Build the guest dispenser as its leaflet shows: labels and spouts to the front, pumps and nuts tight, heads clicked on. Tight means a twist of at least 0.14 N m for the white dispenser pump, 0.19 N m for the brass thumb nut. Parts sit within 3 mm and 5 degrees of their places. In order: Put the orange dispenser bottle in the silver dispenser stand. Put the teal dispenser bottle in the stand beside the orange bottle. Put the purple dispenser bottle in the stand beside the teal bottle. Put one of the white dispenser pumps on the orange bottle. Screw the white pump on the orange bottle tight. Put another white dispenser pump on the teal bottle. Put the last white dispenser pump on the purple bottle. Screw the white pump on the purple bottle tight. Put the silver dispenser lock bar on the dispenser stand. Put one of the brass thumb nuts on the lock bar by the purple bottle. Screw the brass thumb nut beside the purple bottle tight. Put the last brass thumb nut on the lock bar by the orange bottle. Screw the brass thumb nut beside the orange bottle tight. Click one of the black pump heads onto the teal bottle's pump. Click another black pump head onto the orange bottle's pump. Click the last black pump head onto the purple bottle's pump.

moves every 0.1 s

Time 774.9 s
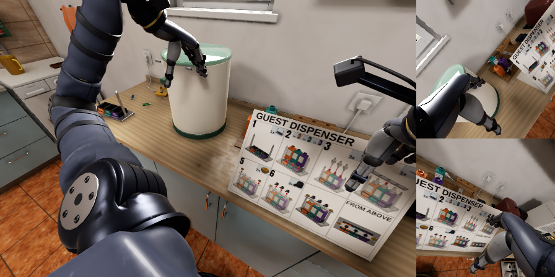C543 R572556298500600500578500563096t515488623i521606624m504606625r487607622l472604602e606513221 L485539362500600500422500437096t515512623i521394624m504394625r487393622l472396602e414551340 E551542

hold
R500499500 L500499500
R500495500e500495500 L500495500e500495500
R500490500e500490500 L500490500e500490500
R500486499e500485500 L500486499e499485500
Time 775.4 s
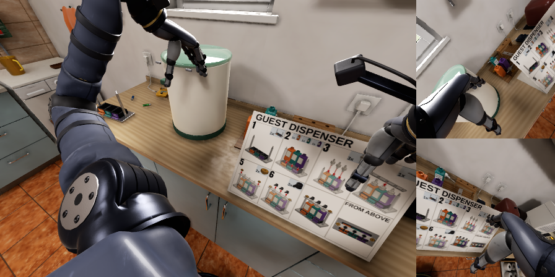C543 R572555298500600500578500563096t515488623i521606624m504606625r487607622l472604602e606513221 L485539362500600500422500437096t515512623i521394624m504394625r487393622l472396602e414551340 E551542

R500482499e500482500 L500482499e500482500
R500477500e500479500 L500478499e501479501
R500474500e499477500 L500474500e503477502
R500475500e499477500 L500475500e502477502
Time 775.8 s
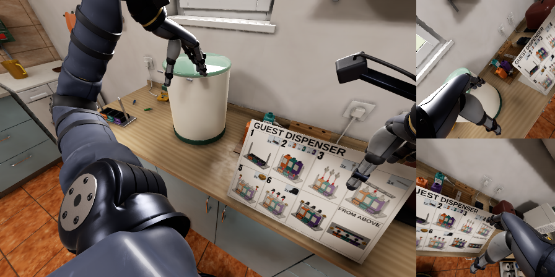C543 R572554298500600500578500563096t515488623i521606624m504606625r487607622l472604602e606512221 L485538362500600500422500437096t515512623i521394624m504394625r487393622l472396602e414550341 E551542

R500477500e500478500 L500477500e501478501
R500479499e500479500 L500479500e500478500
R500480499e500479500 L500479500e500479500
R500479500e500479500 L500479499e500479500
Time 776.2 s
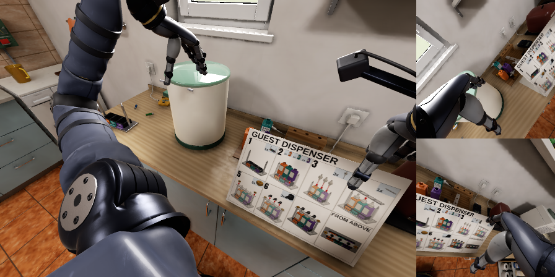C543 R572554298500600500578500563096t515488623i521606624m504606625r487607622l472604602e606511221 L485538362500600500422500437096t515512623i521394624m504394625r487393622l472396602e415549341 E551542

R500478500e500479500 L500478499e500478500
R500480500e500480500 L500480500e499479499
R500481500e500481500 L500481500e499480499
R500482500e500481500 L500482500e500482500
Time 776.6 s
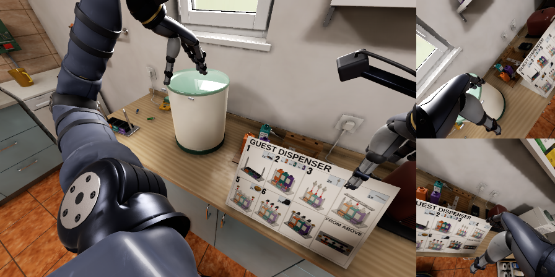C543 R572554298500600500578500563096t515488623i521606624m504606625r487607622l472604602e605512221 L485538362500600500422500437096t515512623i521394624m504394625r487393622l472396602e414550341 E551542

R500480499e500480500 L500480499e501481501
R500478499e500479500 L500478499e501479501
R500480500e500479500 L500479500e499479500
R500481500e500480500 L500480500e499479499
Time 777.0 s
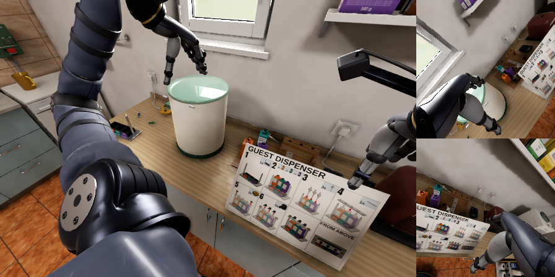C543 R572554298500600500578500563096t515488623i521606624m504606625r487607622l472604602e605512221 L485538362500600500422500437096t515512623i521394624m504394625r487393622l472396602e415550341 E551542

R500480500e500480500 L500480500e500480500
R500479500e500480500 L500480500e500480500
R500480500e500480500 L500480500e500480500
R500481499e500481500 L500481499e500480500
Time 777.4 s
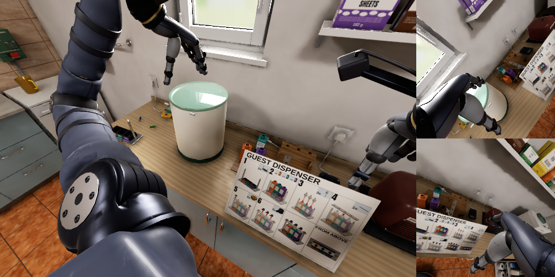C543 R572554298500600500578500563096t515488623i521606624m504606625r487607622l472604602e605512221 L485538362500600500422500437096t515512623i521394624m504394625r487393622l472396602e415550341 E551542

R500481499e500481500 L500480499e500481500
R500480500e500481500 L501481499e500481500
R500480500e500481500 L501481500e500481500
R500482500e500481500 L500482500e500481500
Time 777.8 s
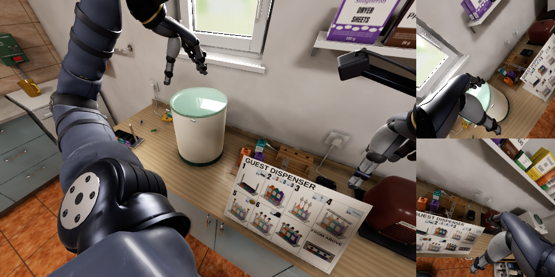C543 R571554298500600500578500563096t515488623i521606624m504606625r487607622l472604602e605512221 L485538362500600500422500437096t515512623i521394624m504394625r487393622l472396602e415550341 E551542

R500485500e501482500 L500484500e498483498
R500489500e502485501 L500489500e496486497
R500494499 L500494500e497493499
Le499499500
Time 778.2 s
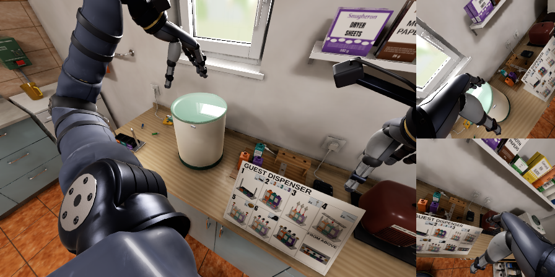C543 R571556298500600500578500563096t515488623i521606624m504606625r487607622l472604602e606513221 L485540362500600500422500437096t515512623i521394624m504394625r487393622l472396602e414551340 E551542

hold
L500499500
hold
hold
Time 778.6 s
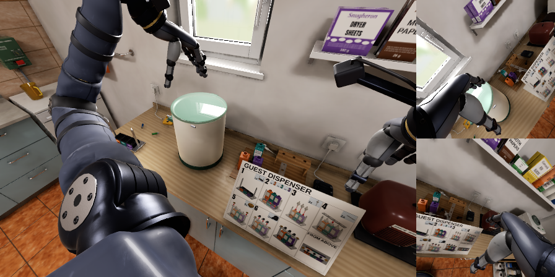C543 R572556298500600500578500563096t515488623i521606624m504606625r487607622l472604602e606513221 L485540362500600500422500437096t515512623i521394624m504394625r487393622l472396602e414551340 E551542

hold
L498502501
L494508503499499501500
L488514506498499502500
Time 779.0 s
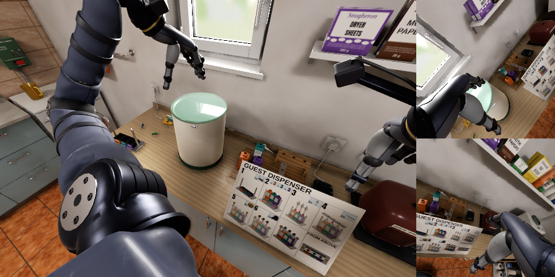C543 R572556298500600500578500563096t515488623i521606624m504606625r487607622l472604602e606513221 L483541362499600499423499437096t515512623i521394624m504394625r487393622l472396602e412552340 E551542

L483520507497499502500
L479527508496498502500
L476535508495498502500e484524480
L474542506494499501500e484530476
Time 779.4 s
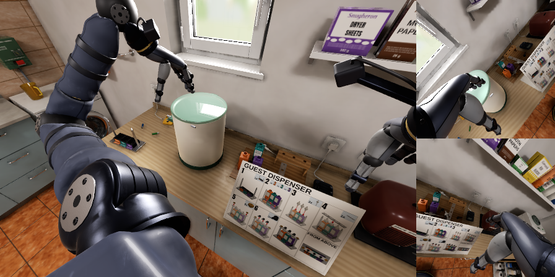C543 R572556298500600500578500563096t515488623i521606624m504606625r487607622l472604602e606513221 L475553365496600493424493435096t515512623i521394624m504394625r487393622l472396602e406560332 E551542

L473548503493500500500e485534472
L474555498491501500500e487537469
L478561493490502499500e490540466
L483565487490504497500e495543463
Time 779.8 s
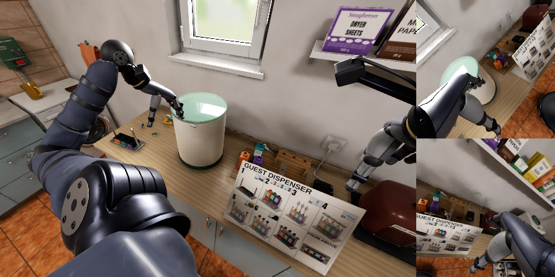C543 R572556298500600500578500563096t515488623i521606624m504606625r487607622l472604602e606513221 L463580364497598478423484439096t515512623i521394624m504394625r487393622l472396602e401576319 E551542

L490568480489505495500e500545461
L499569474489506493500e506545460
L508566468490508491500e511545459
L517562464490509489500e517543460
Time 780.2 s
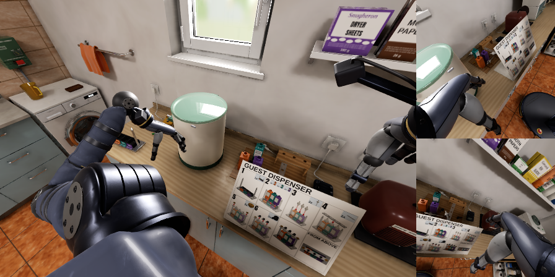C543 R572556298500600500578500563096t515488623i521606624m504606625r487607622l472604602e606513221 L464610351505592462415485450096t515512623i521394624m504394625r487393622l472396602e403596301 E551542

L526556461491510488500e522541462
L533549459492510487500e525537463
L538540459494509486500e527533465
L540531461495509485500e528528468
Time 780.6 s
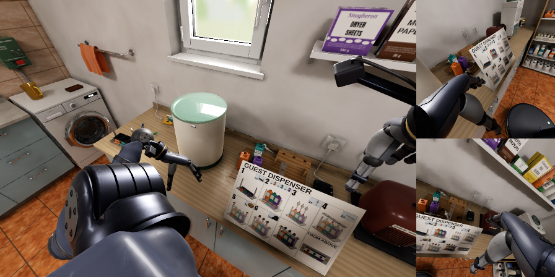C543 R572556298500600500578500563096t515488623i521606624m504606625r487607622l472604602e606513221 L479630332517585450406498465096t515512623i521394624m504394625r487393622l472396602e413612285 E551542

L540523464496508486500e528523473
L537517468497507487500e525519476
L532511472498506489500e522515480
L526506478498505491500e518510485
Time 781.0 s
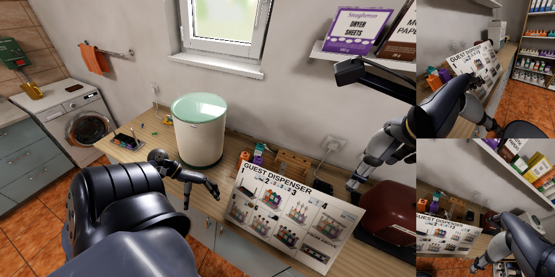C543 R571556298500600500578500563096t515488623i521606624m504606625r487607622l472604602e606513221 L495637319526579444404514475096t515512623i521394624m504394625r487393622l472396602e424621274 E551542

L519503485499503493500e514506489
L511502492e508504493
L504500497500501499500
hold
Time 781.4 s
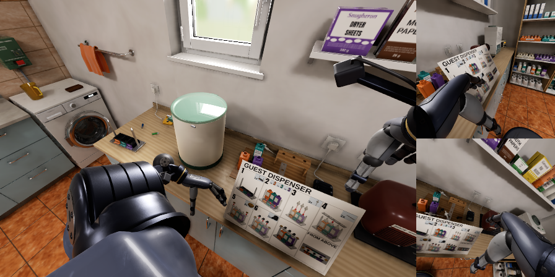C543 R571556298500600500578500563096t515488623i521606624m504606625r487607622l472604602e606513221 L500637316528577443404519478096t515512623i521394624m504394625r487393622l472396602e428623271 E551542

L500500500
hold
hold
B500500504
B500500512
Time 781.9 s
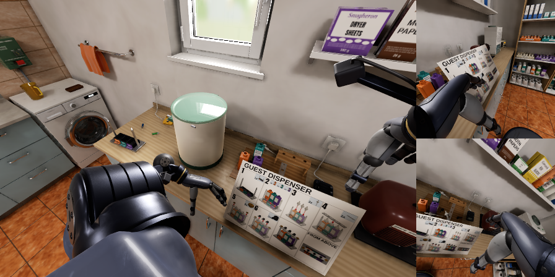C543 R572556298500600500578500563096t515488623i521606624m504606625r487607622l472604602e606513222 L500638316528577443404519478096t515512623i521394624m504394625r487393622l472396602e428623271 E551542

B500500523
R499500501 L498500500 B500500532
L498500501500499499500 B500500541
R498500501 B500500549
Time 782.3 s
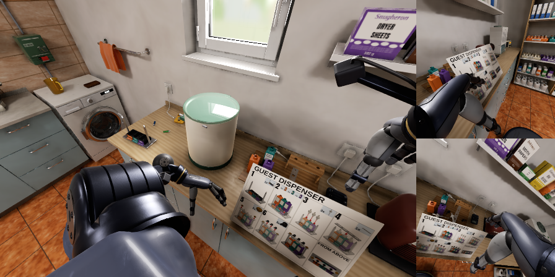C543 R572556298500600500578500563096t515488623i521606624m504606625r487607622l472604602e606513221 L499637316529577443405519477096t515512623i521394624m504394625r487393622l472396602e428623271 E551542

B500500556
B500500562
B500500568
L499500500 B500500573
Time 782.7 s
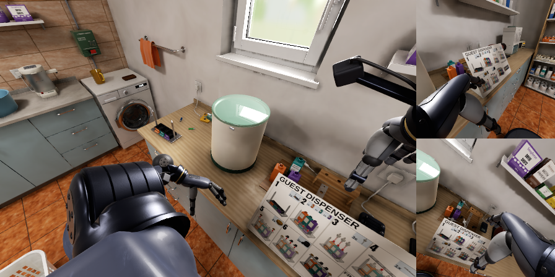C543 R571556298500600500578500563096t515488623i521606624m504606625r487607622l472604602e606513225 L499637316529577443405519477096t515512623i521394624m504394625r487393622l472396602e427623269 E551542

R499500501 B500500576
B500500579
B500500580
B500500580
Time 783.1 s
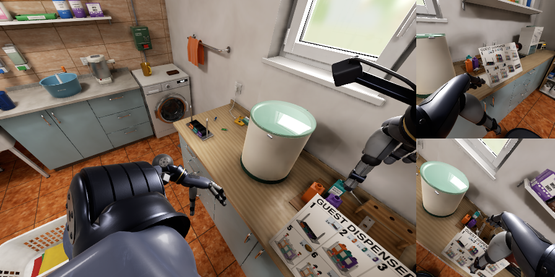C543 R571556298500600500578500563096t515488623i521606624m504606625r487607622l472604602e606513222 L499638316529577443405519477096t515512623i521394624m504394625r487393622l472396602e428623271 E551542

B500500579
B500500578
B500500574
B500500569
